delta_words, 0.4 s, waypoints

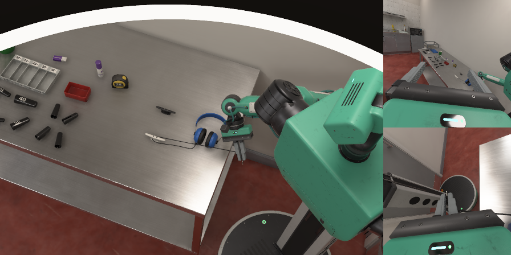R 248 1641 833, 23 67 -71, -91 41 9, 7. L 24 1117 241, -50 13 85, 86 -3 51, 110. Camera 1750, 3 86 51, 100 -3 0

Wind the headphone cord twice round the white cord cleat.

R left 4 down 76 near 61 tipaway 1 ccw 5 tipleft 6 close 7 L right 0 tipaway 0
